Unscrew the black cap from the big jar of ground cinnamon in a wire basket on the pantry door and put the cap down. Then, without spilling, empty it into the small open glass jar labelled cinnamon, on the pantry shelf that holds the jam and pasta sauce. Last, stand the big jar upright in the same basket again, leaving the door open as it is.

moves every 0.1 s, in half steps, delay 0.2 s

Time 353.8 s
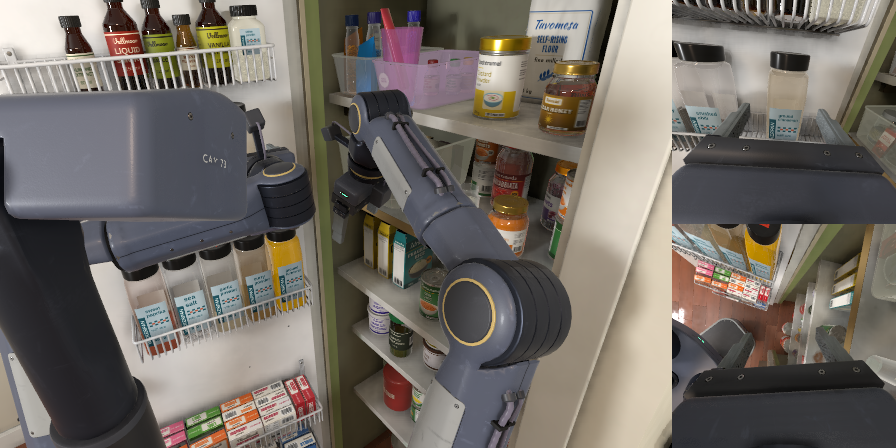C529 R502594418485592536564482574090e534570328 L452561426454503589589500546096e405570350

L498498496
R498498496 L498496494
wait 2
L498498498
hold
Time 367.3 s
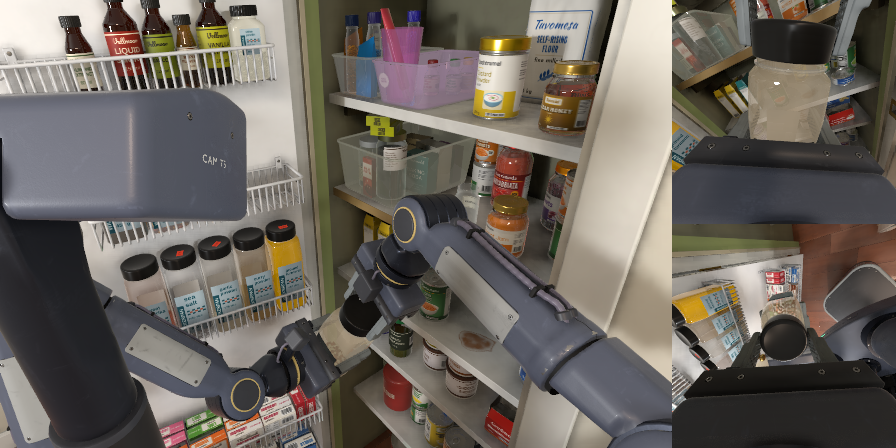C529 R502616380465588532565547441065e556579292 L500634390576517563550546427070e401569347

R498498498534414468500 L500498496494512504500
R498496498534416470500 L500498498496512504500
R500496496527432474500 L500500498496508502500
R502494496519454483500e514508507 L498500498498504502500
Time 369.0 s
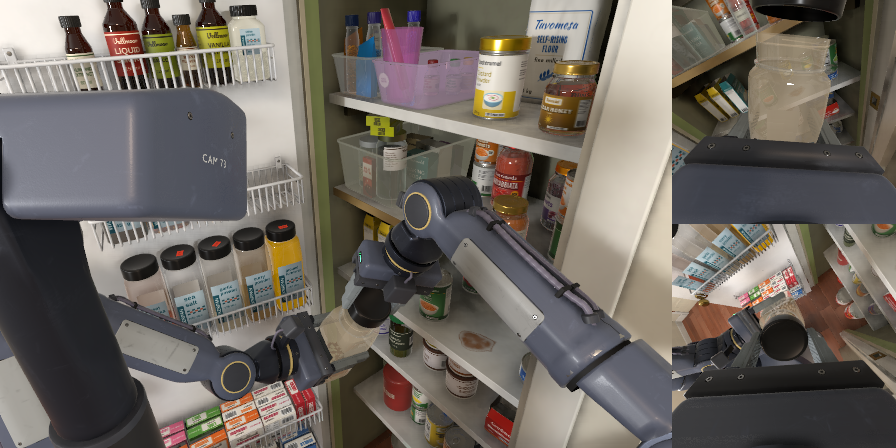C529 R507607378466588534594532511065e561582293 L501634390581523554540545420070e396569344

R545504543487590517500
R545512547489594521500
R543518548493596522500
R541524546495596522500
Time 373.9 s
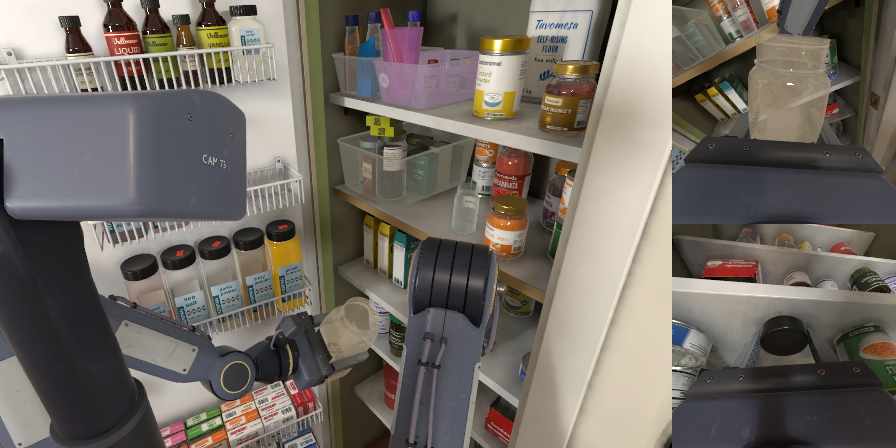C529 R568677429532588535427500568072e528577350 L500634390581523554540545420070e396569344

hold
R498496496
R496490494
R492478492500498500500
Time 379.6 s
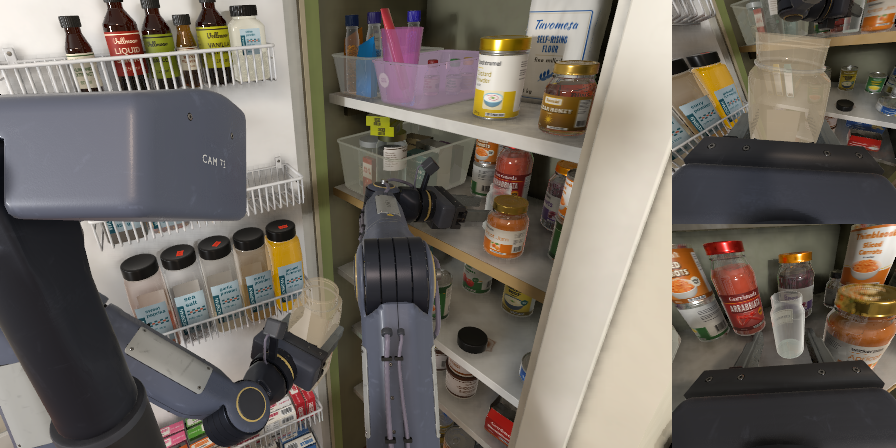C529 R573602445597518514515500401060e512581358 L485629394543513590587521455070e403568343

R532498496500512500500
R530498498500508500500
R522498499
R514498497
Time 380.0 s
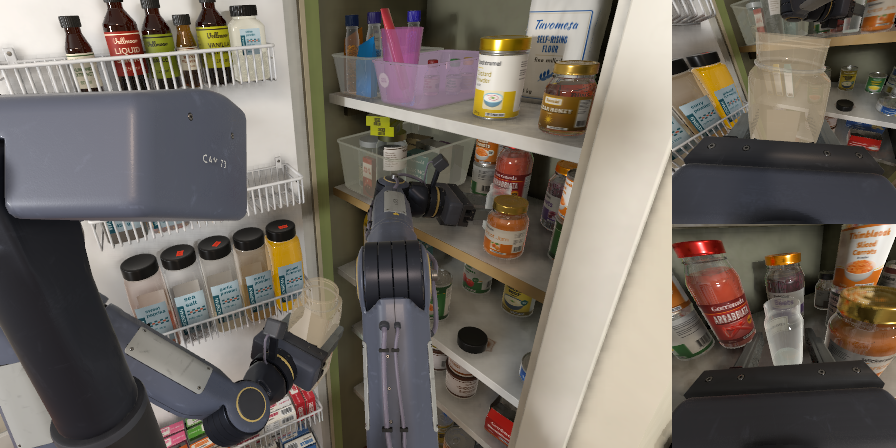C529 R580602445598518505505500400060e513586364 L485629394543513589587521455070e403568343

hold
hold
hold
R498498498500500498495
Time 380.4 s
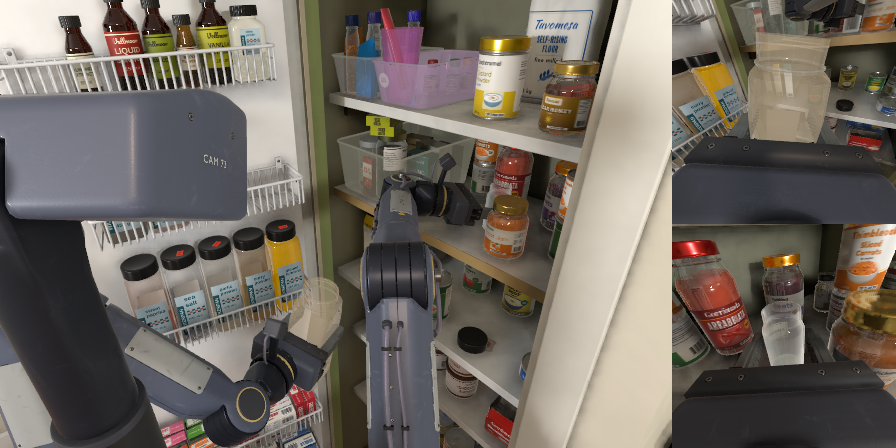C529 R582602445598518504504500400060e514586364 L485629394543513589587521455070e403568343

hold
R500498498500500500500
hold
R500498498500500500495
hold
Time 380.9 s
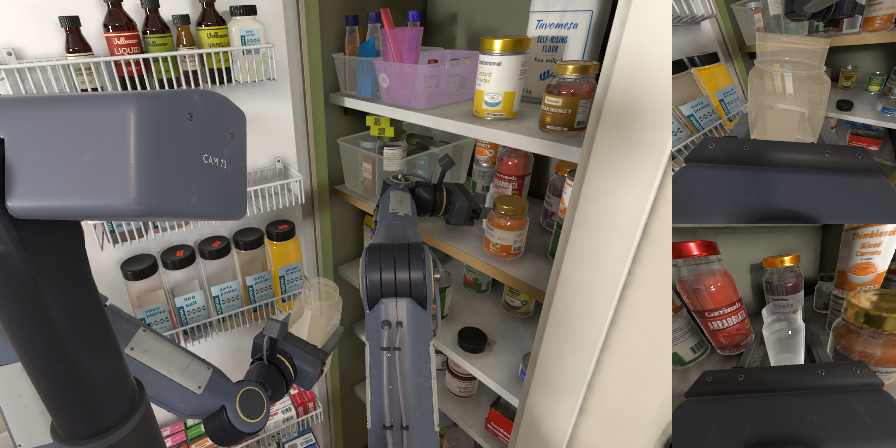C529 R582602445598517504504500400055e514586364 L485629394543513589587521455070e403568343

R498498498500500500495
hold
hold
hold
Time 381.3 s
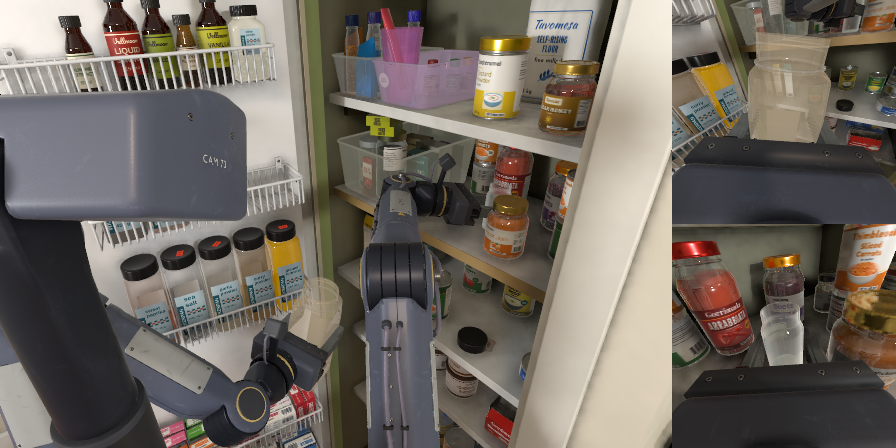C529 R582602445598517504504500400049e514586364 L485629394543513589587521455070e403568343

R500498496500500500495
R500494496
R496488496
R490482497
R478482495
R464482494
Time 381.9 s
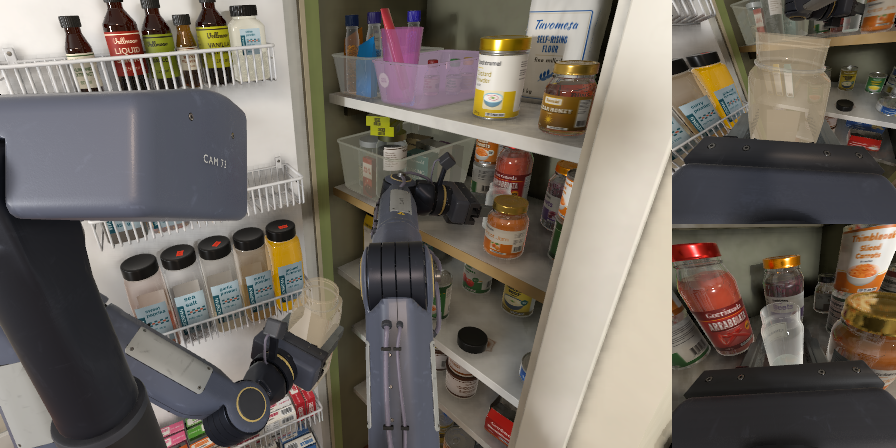C529 R581600445598517504504500400049e514586364 L485629394543513589587521455070e403568343

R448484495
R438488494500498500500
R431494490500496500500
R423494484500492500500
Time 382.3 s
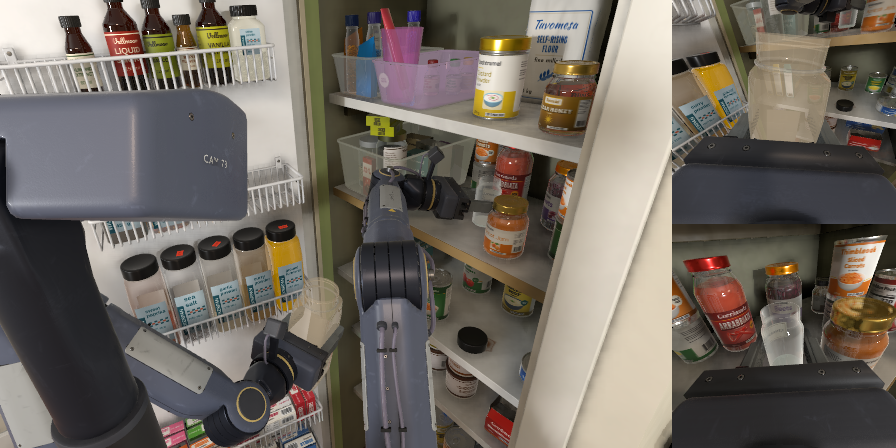C529 R573597444598517504505500400049e510585362 L485629394543513590587521455070e403568343

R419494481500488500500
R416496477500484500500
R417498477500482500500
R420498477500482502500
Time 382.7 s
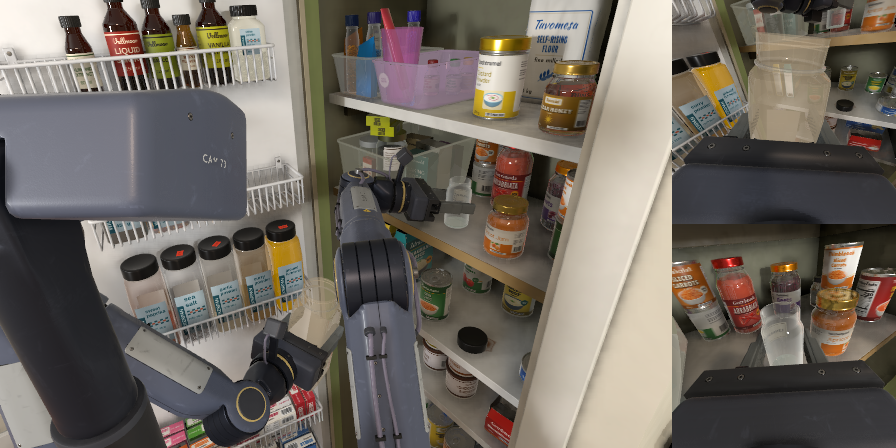C529 R554596440598517514514500401049e504579354 L485629394543513589587521455070e403568343

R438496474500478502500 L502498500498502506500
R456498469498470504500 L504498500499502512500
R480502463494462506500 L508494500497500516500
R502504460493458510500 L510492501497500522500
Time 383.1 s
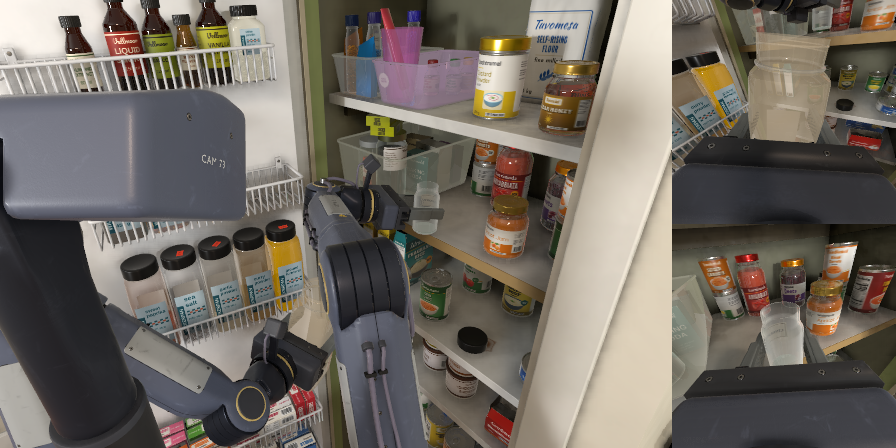C529 R541596436594518528528500404049e504572342 L485629394543515589586523455070e402568342

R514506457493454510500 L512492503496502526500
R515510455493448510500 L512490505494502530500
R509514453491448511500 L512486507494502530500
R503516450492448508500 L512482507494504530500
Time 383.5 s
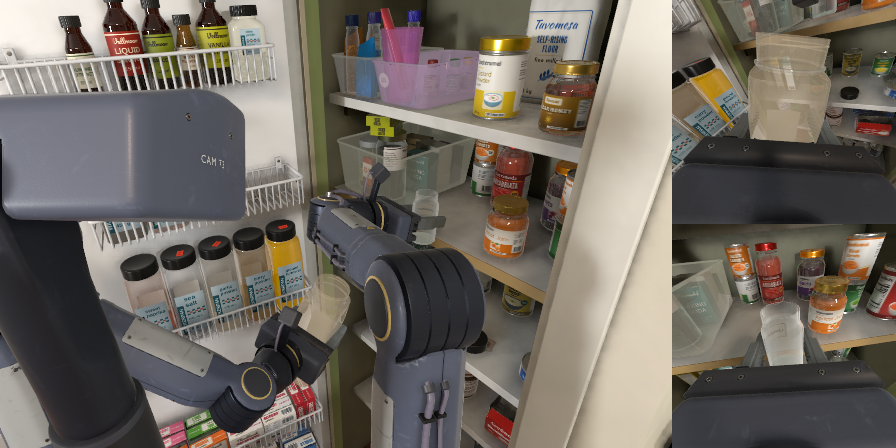C529 R541598427579526556558498419049e524567320 L487628395540525588581536453070e400568341

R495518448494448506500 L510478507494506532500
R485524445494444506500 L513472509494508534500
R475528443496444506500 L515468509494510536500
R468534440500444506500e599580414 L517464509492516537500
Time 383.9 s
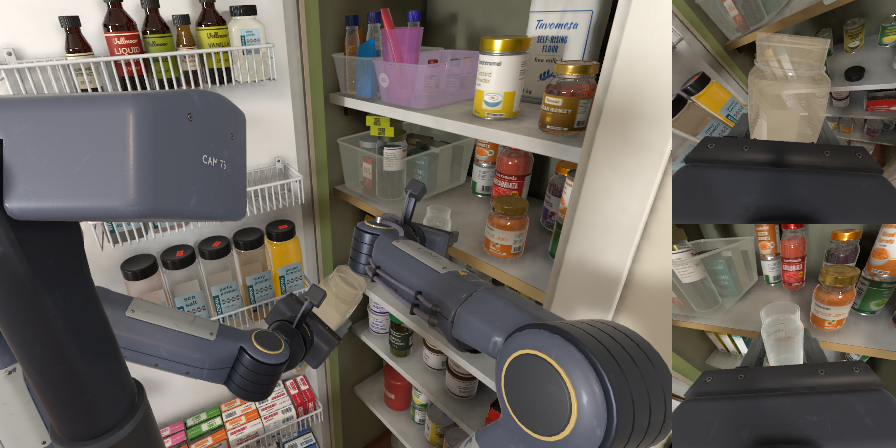C529 R541602417549533580585498448049e549574297 L490624397535539585568552448070e399568340

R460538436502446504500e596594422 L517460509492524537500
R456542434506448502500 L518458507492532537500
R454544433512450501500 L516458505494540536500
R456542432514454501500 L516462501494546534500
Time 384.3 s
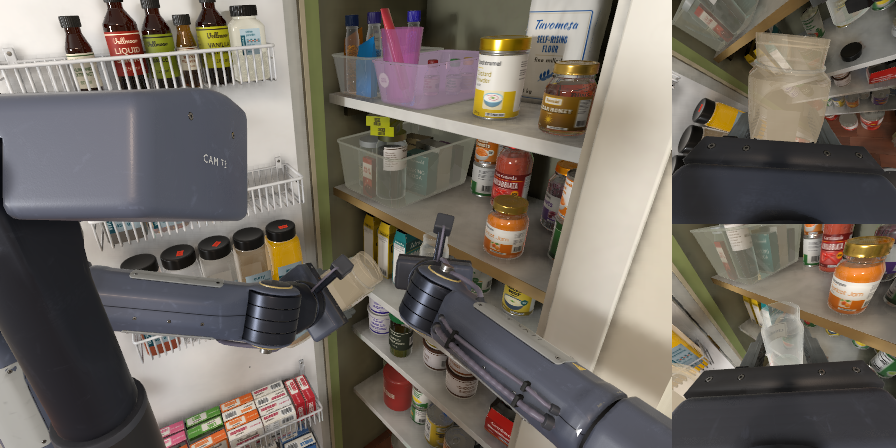C529 R534610404512534593599501487049e569593280 L494617400534553578544564437070e399568341

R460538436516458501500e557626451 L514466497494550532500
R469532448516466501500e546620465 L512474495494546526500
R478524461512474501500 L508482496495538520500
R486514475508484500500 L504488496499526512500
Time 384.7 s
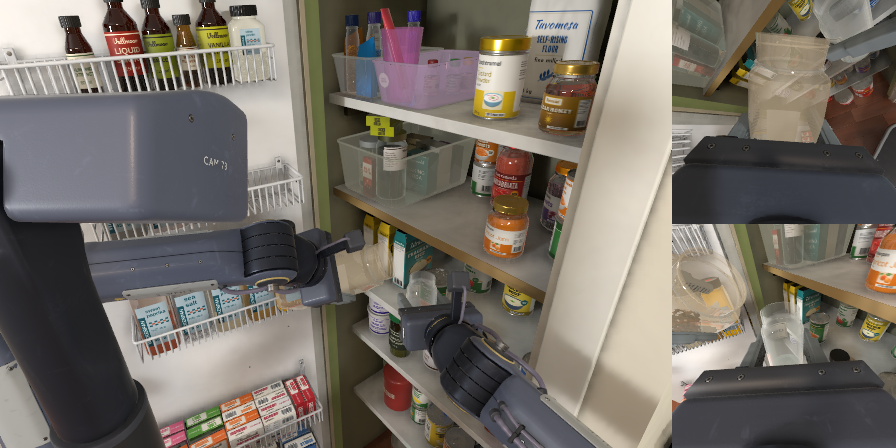C529 R525619389478521595597501523049e581619269 L498608400544568559501565424070e397569343

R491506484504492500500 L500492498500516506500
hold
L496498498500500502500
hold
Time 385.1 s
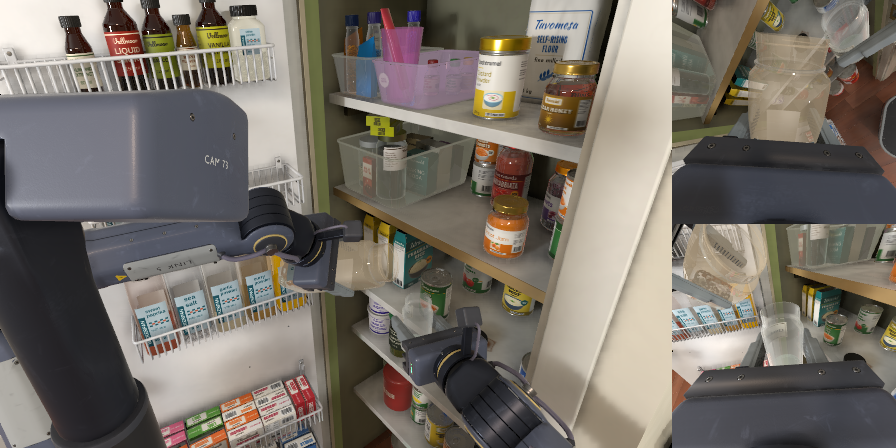C529 R523622385470517594595500530049e583629267 L499607399547571552487564425070e397569345

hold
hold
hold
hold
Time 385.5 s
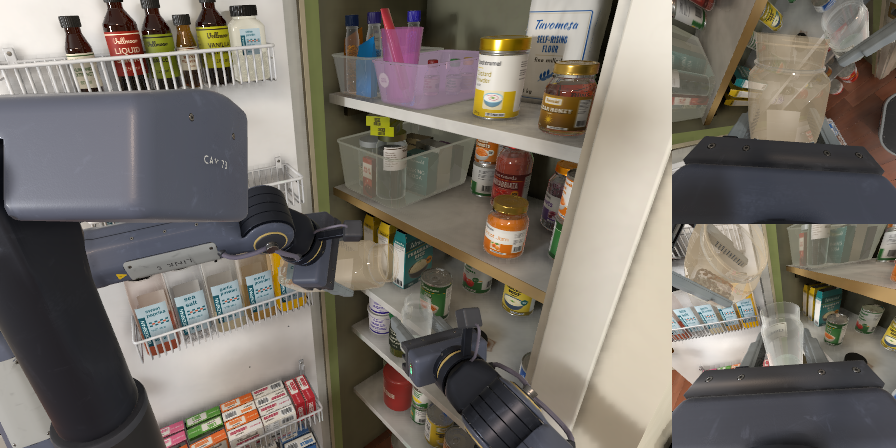C529 R523622385470517594595500530049e583629267 L499607399547571552487564424070e397569345

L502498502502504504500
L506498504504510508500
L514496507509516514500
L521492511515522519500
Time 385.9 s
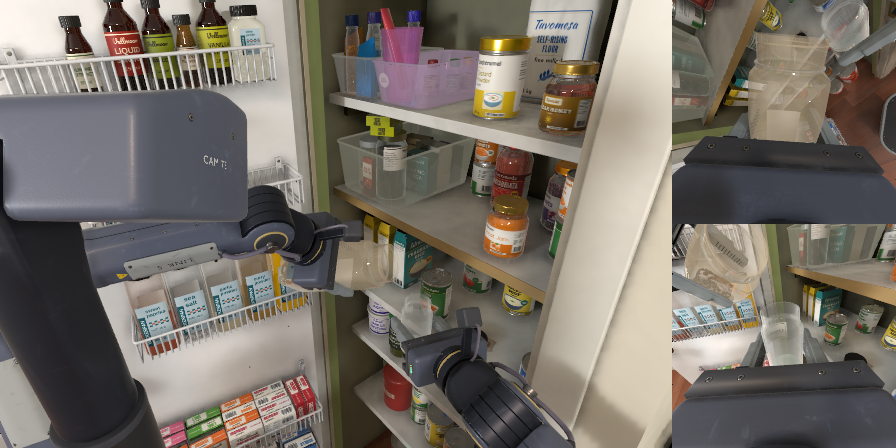C529 R523621385470517594595500530049e583629267 L500607400546572552484565426070e398569346

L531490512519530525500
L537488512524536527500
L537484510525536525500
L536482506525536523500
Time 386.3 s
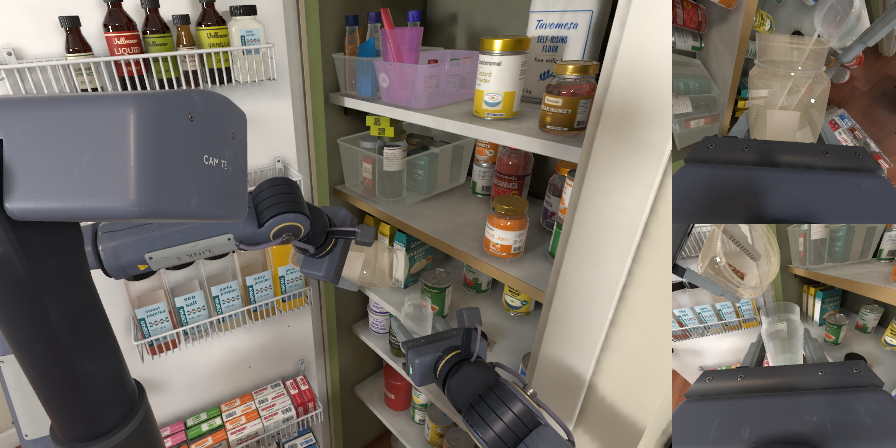C529 R523622385471517594595500530049e583629267 L506605402545573551460568438070e405571352

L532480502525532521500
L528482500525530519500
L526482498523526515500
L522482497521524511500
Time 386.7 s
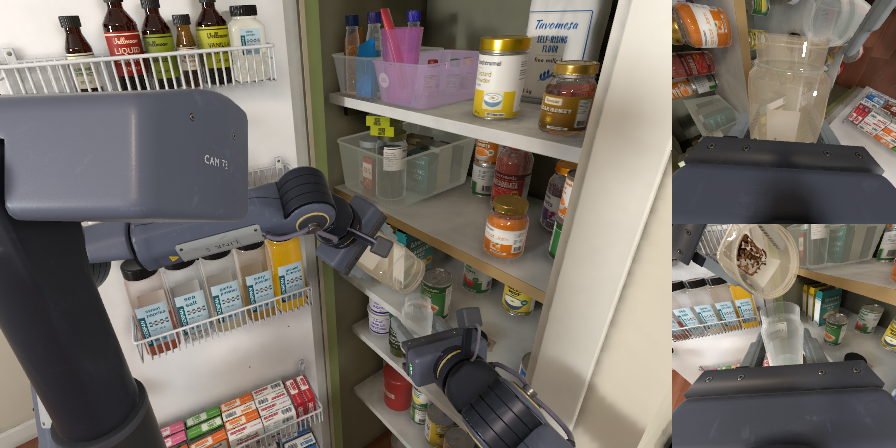C529 R523622385470517594595500530049e583629267 L514602404546571553436568465070e411572357

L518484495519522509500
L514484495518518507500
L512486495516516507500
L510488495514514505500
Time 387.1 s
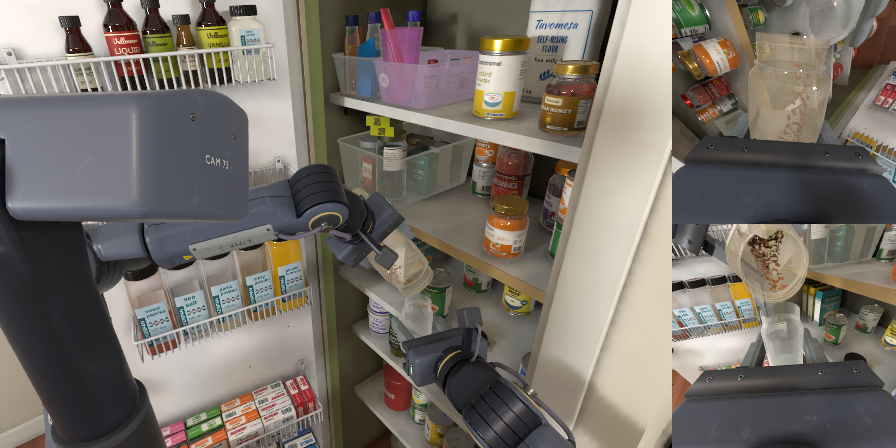C529 R523622385470517594595501530049e583629267 L519599404549567555425565487070e414572358

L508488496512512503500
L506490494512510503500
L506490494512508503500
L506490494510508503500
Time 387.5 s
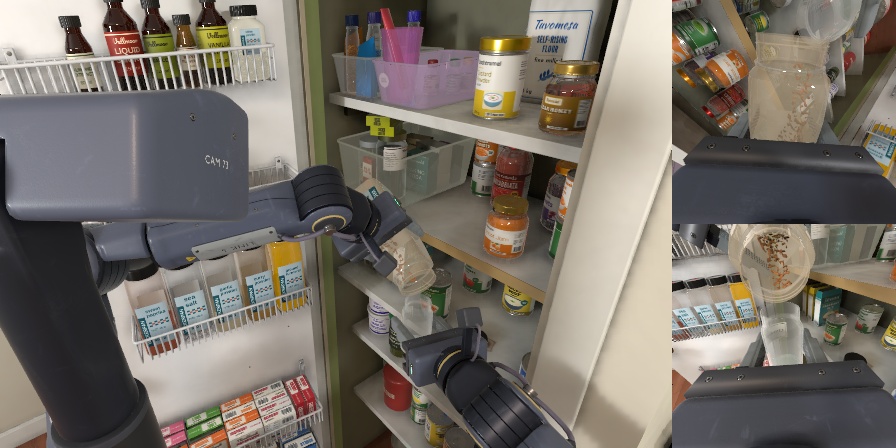C529 R523622385470517594595500530049e583629267 L521597403552564557422563501070e414573358

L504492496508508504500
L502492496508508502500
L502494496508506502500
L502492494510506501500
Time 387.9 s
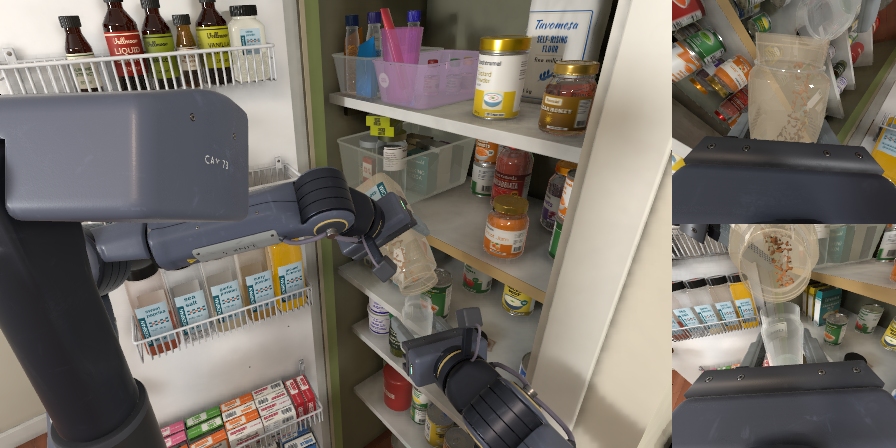C529 R523622385470517594595501530049e583629267 L523595402554561558421560510070e414572358

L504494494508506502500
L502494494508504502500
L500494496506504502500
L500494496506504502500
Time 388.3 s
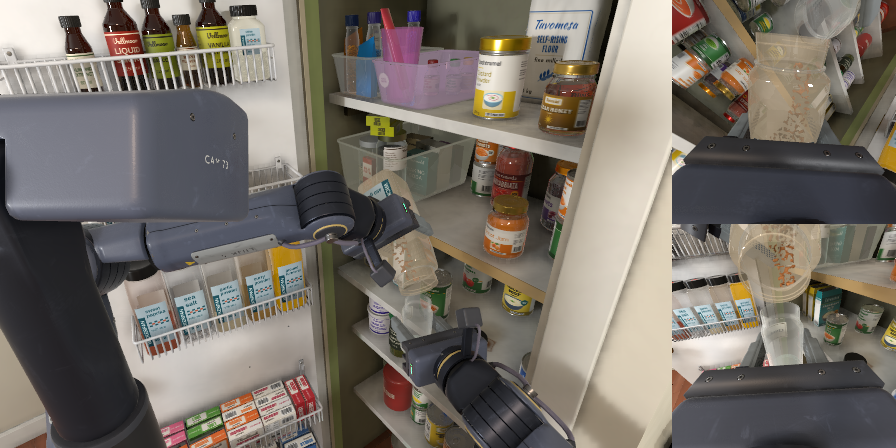C529 R523622385470517594595500530049e583629267 L524594402556558559421559518070e415572358

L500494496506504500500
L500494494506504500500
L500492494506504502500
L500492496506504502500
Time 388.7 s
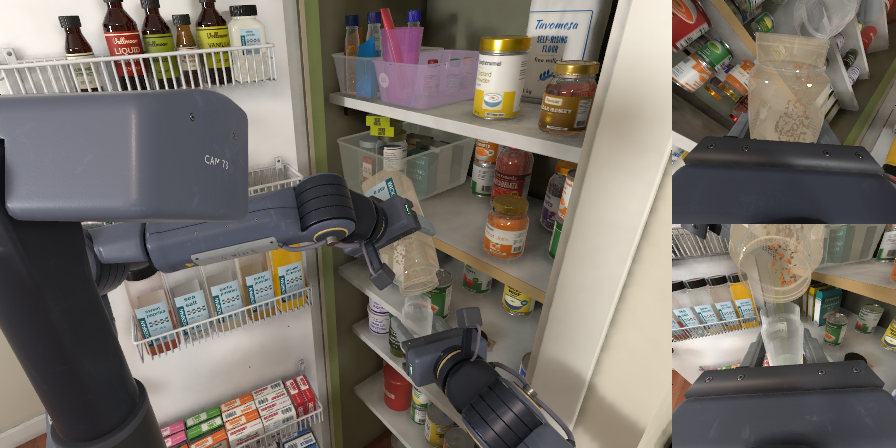C529 R523622385470517594595500530049e583629267 L525593401557556560421557523070e414572357

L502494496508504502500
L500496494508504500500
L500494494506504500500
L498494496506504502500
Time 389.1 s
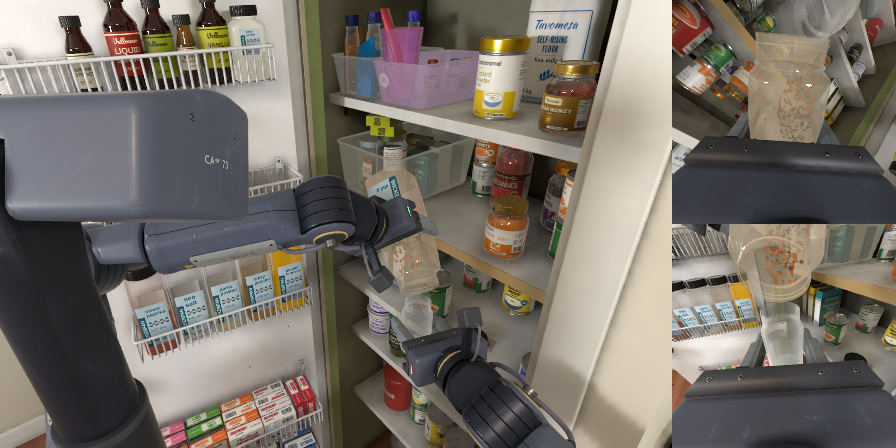C529 R523622385470517594595501530049e583629267 L526592400558553561421555528070e414572357

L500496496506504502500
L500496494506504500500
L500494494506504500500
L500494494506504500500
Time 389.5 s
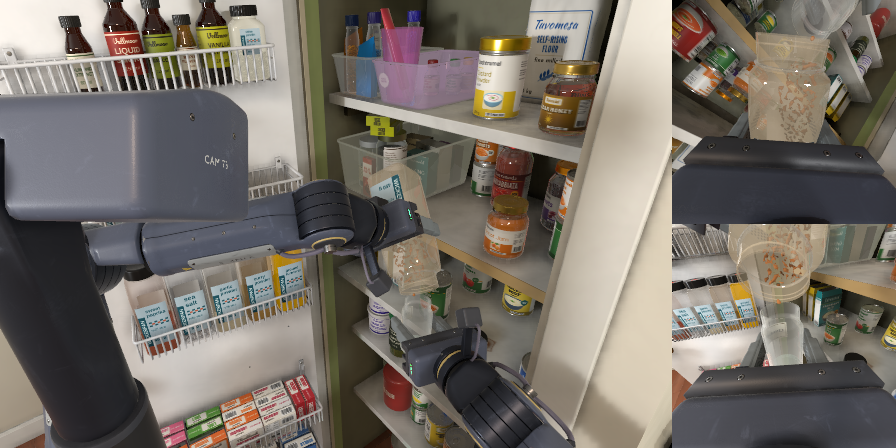C529 R523622385470517594595500530049e583629267 L527592400560551561422553532070e414572356

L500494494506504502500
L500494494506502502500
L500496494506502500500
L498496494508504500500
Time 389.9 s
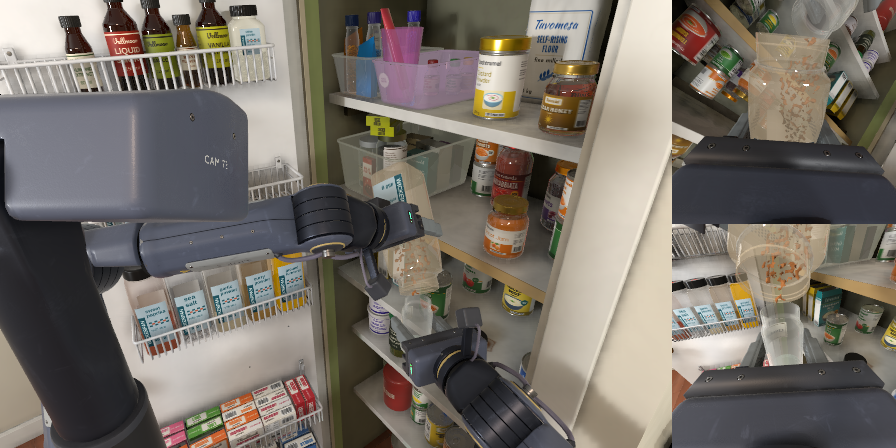C529 R523622385470517594595500530049e583629267 L527591399561549562422551537070e413572356

L498494494508504500500
L500494494506504500500
L500496494506502500500
L498496494506502502500
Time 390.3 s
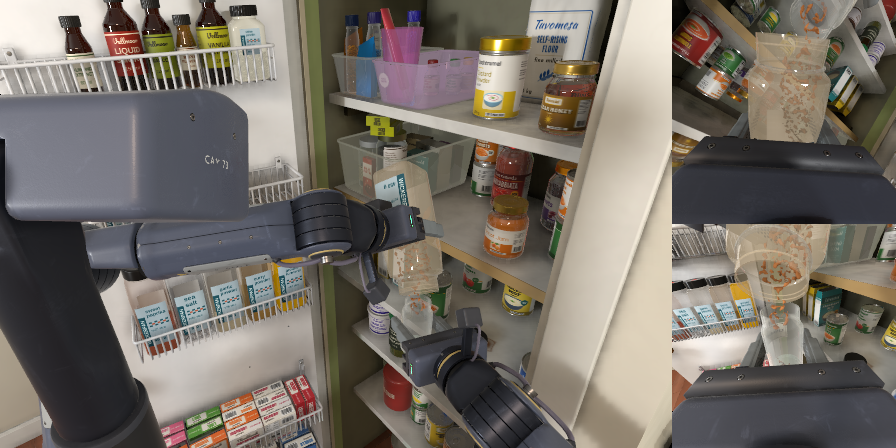C529 R523622385470517594595500530049e583629267 L528590398563546563423549541070e413571355

L498494494506502502500
L498494494506504500500
L500494494508504500500
L500494494508502500500
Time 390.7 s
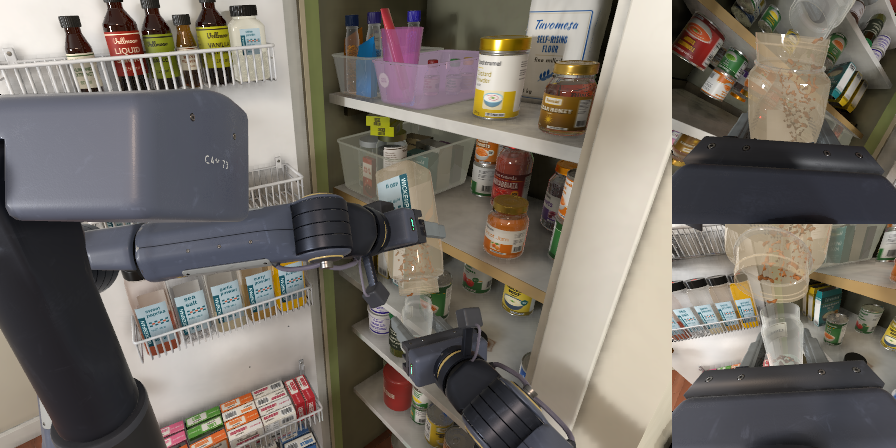C529 R523622385470517594595500530049e583629267 L528590397564544564424546545070e412571355

L500496492506502500500
L498496492506502500500
L498496494506502500500
L498496494506504500500
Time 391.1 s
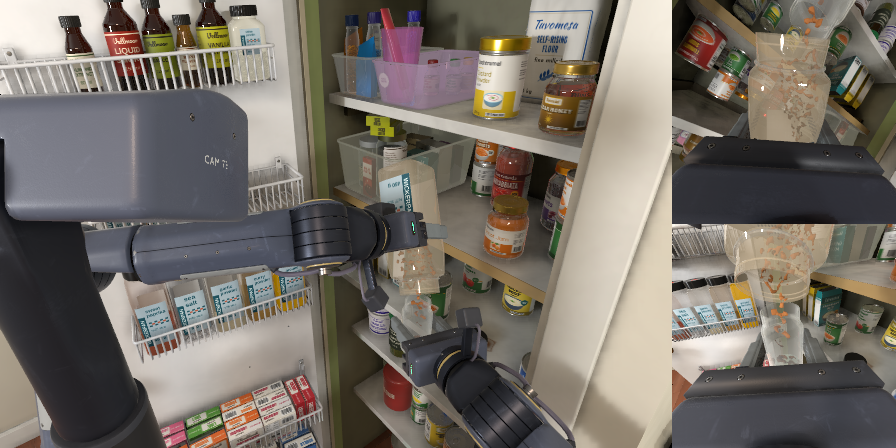C529 R523622385470517594595500530049e583629267 L528589396565540564425544549070e412571354

L498496494506504500500
L498496494506502500500
L498496494506502500500
L500496494506502500500
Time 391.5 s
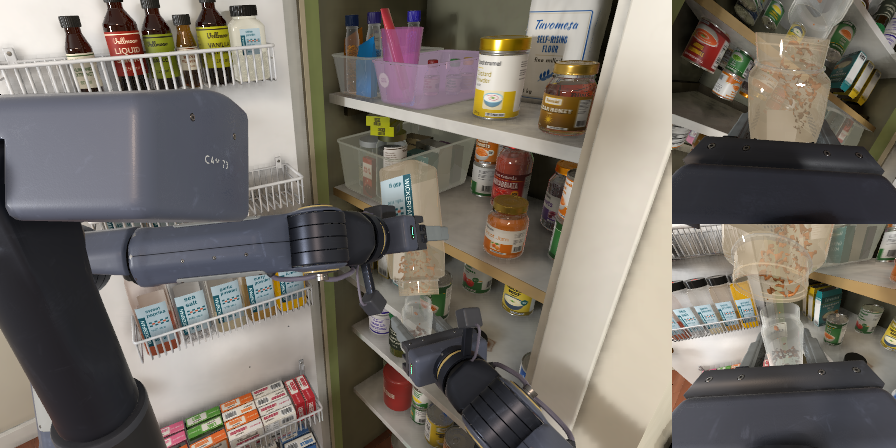C529 R523622385470517594595500530049e583629267 L528588395567537565426542552070e411570353

L498494494508502500500
L498496494508502500500
L498496494506502500500
L498496494506502500500
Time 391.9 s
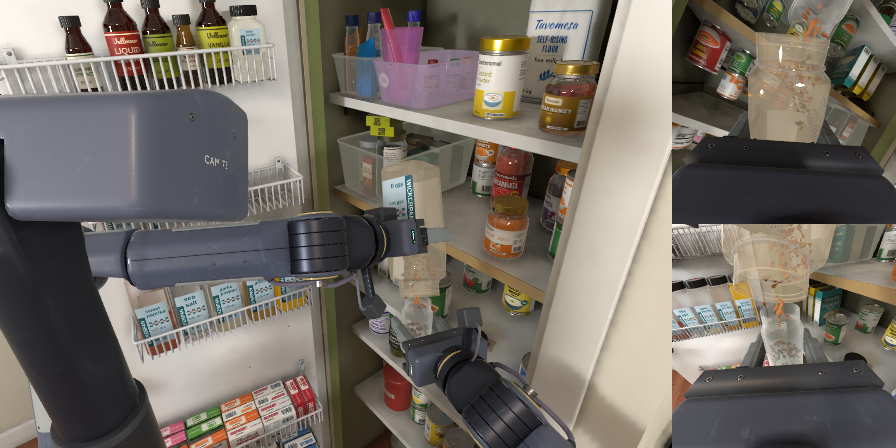C529 R523622385470517594595500530049e583629267 L529588394567534566426539556069e411570352

L498496494506502500500
L498496494506502500500
L498496494506502500500
L498496492506502500500
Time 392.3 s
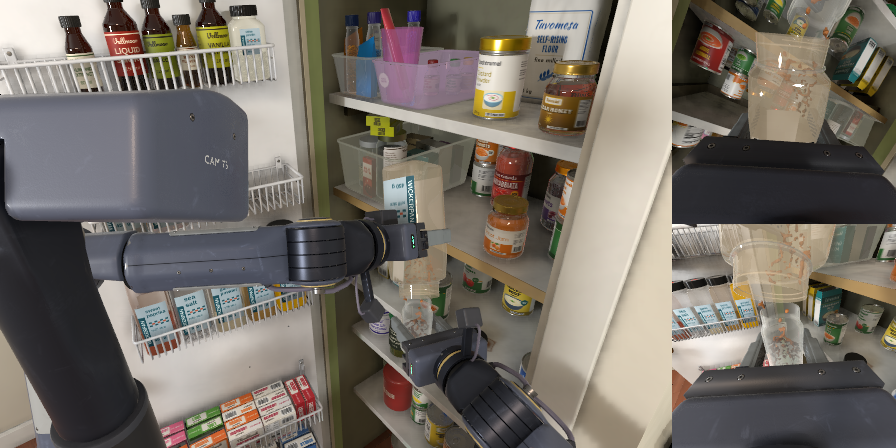C529 R523622385470517594595500530049e583629267 L529587393568531566427536558069e410570352

L496496492506502500500
L496496494508502500500
L498496494508502500500
L498496494506502500500
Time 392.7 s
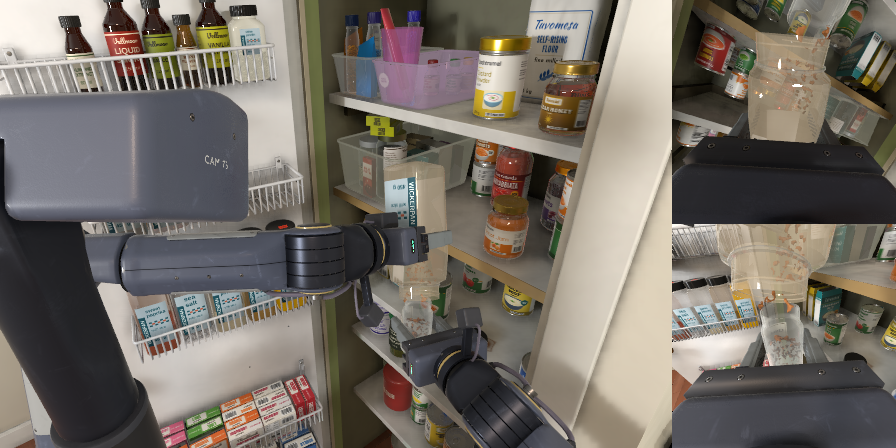C529 R523622385470517594595500530049e583629267 L529587392569528566428534561069e410570351

hold
L496498498
hold
hold
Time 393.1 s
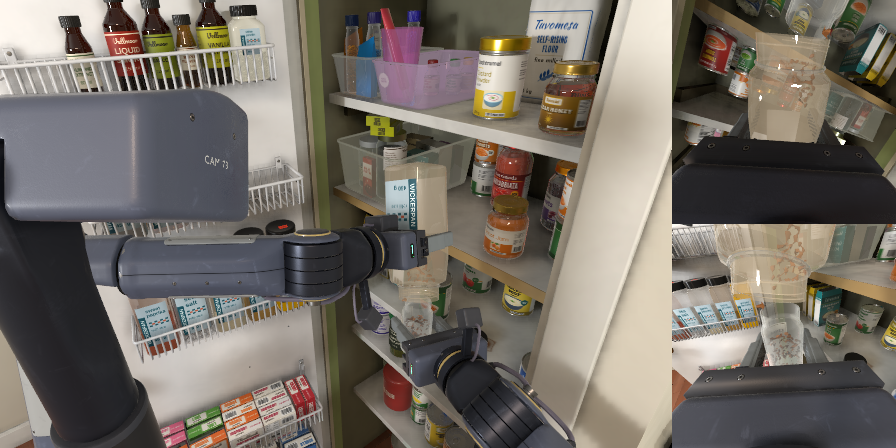C529 R523622385470517594595500530049e583629267 L529587391570526566429531563069e410570350

hold
hold
hold
hold
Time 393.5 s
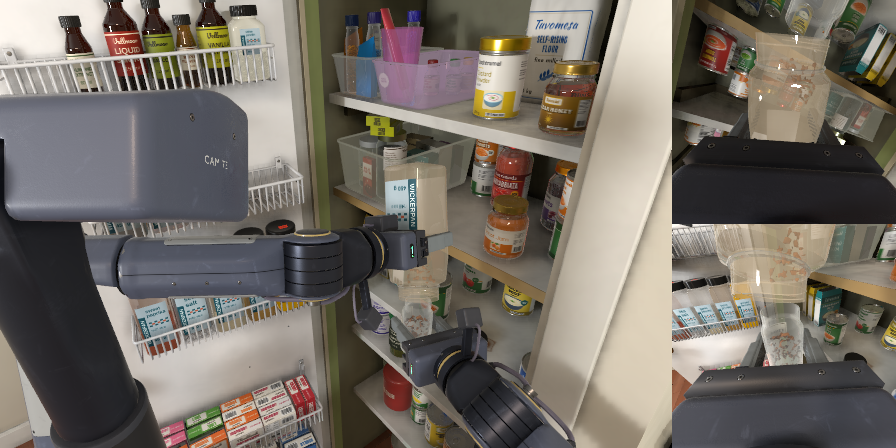C529 R523622385470517594595500530049e583629267 L529587391570526566429531563069e410570350

L496498498504500500500
L496498494506500500500
L496496492506502500500
L496496494506502500500
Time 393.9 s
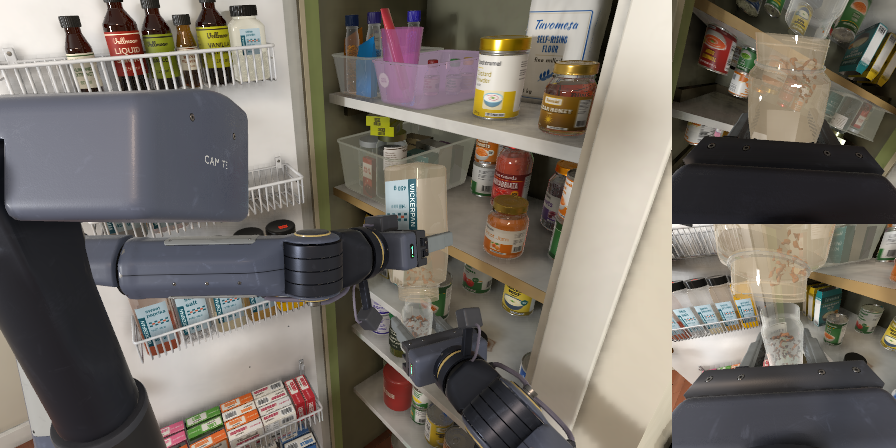C529 R523622385470517594595500530049e583629267 L529587391570525567429530563069e410569350

L496498494506502500500
L498498494506502500500
L498496494506500500500
L498498494506500500500
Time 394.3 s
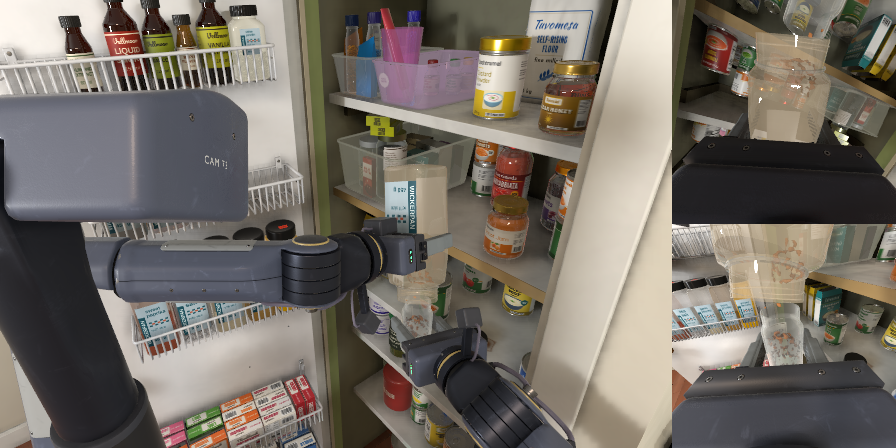C529 R523622385470517594595500530049e583629267 L529586390571522567430528566069e409569349

L498498492508502500500
L498498492508502500500
L496496494506502500500
L496496494506500498500
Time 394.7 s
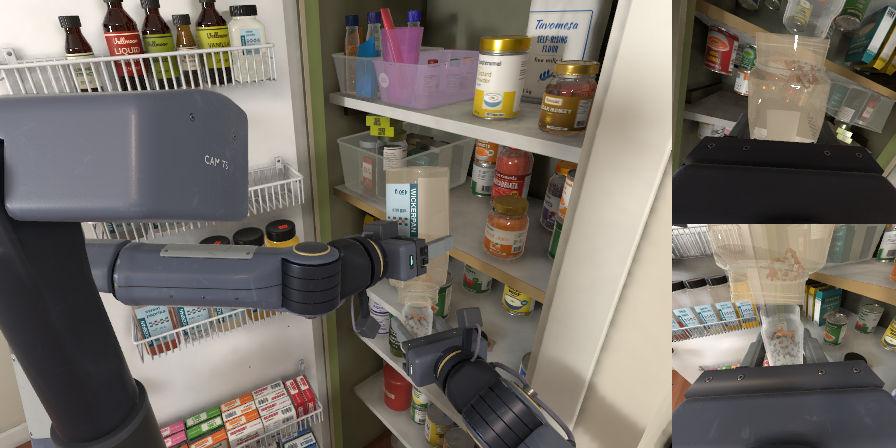C529 R523622385470517594595500530049e583629267 L529586388572518567430524568069e409569349

L496498494506500498500
L498498494506502500500
L498496494506502500500
L496496494508500500500
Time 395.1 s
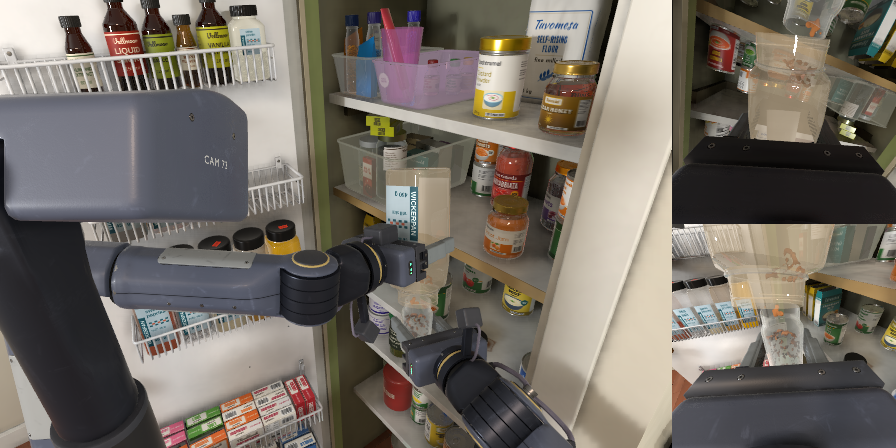C529 R523622385470517594595500530049e583629267 L529586388572515568431522569069e409569348

L496498492508500500500
L496498492508502500500
L496498492508502500500
L496496492508502498500
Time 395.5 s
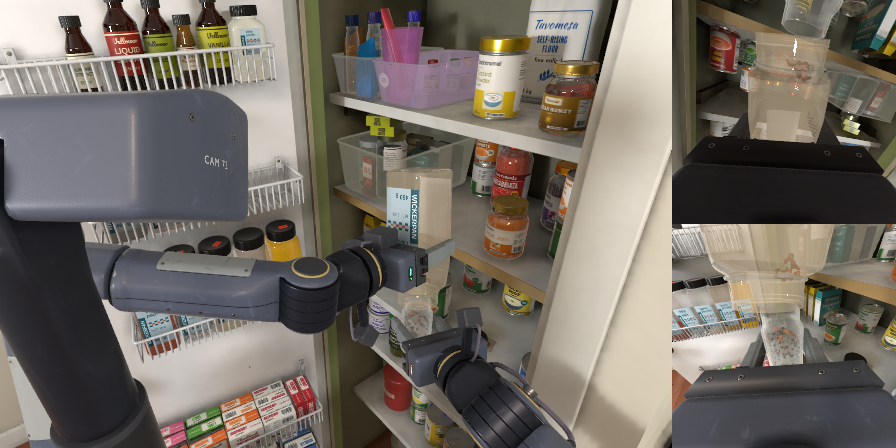C529 R523622385470517594595500530049e583629267 L529586386573511568432518571069e409569348

L497498490508500498500
L497498490510500499500
L498498492510500499500
L496498492510502499500
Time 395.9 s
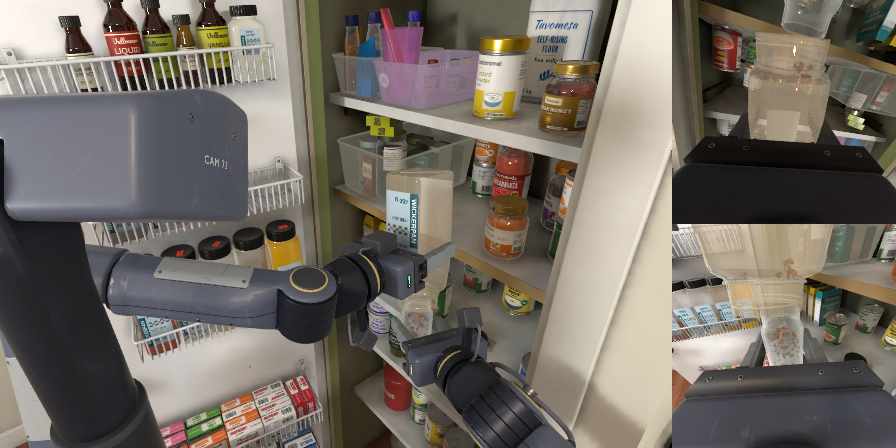C529 R523622385470517594595500530049e583629267 L529585385573505568432513572069e409569348

L496498492510502499500
L496498492508500498500
L497498490508500498500
L497500490510500499500
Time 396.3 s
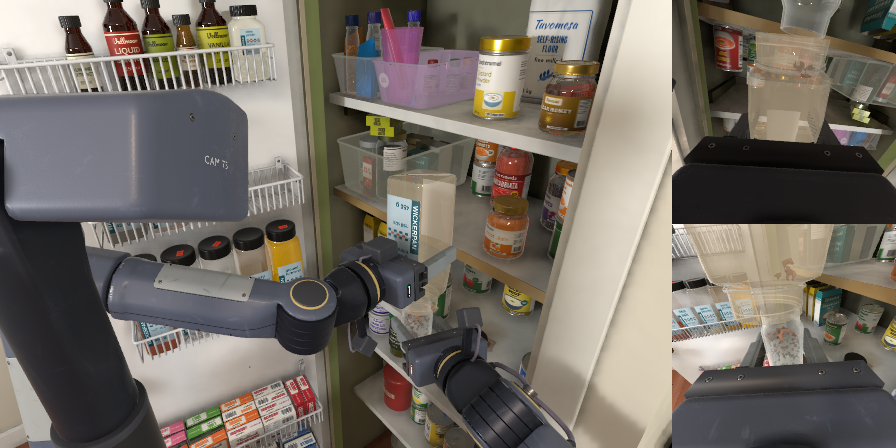C529 R523622385470517594595500530049e583629267 L529585383574501567433509574069e409569347

L496498492510500499500
L496498492508500500500
L496500492508500500500
L496500492510500499500
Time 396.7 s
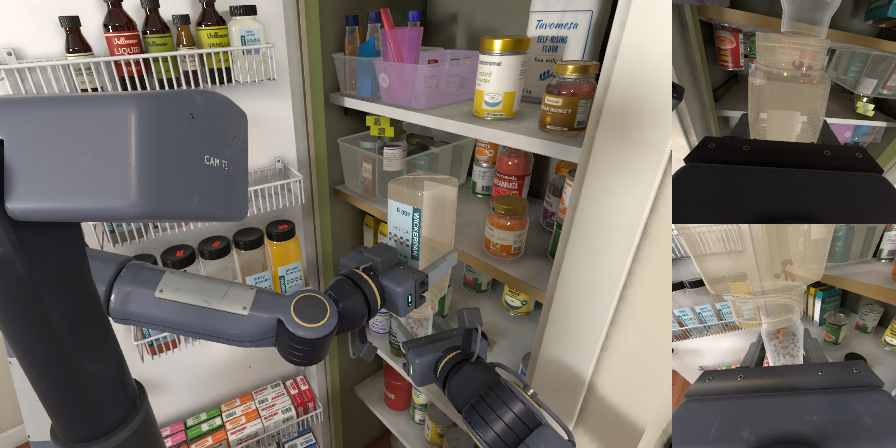C529 R523622385470517594595500530049e583629267 L529585382574496567433505574069e410569347

L496498492510500497500
L496498492510500497500
L498498492510500499500
L498498492508500500500
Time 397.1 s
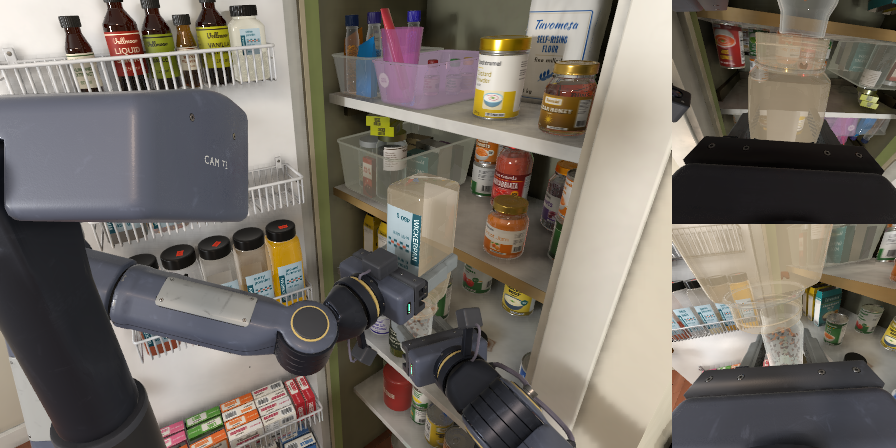C529 R523622385470517594595500530049e583629267 L529585380574491567433500574069e410569348

L496498492508500500500
L496498492508500500500
hold
L498498498502500498500
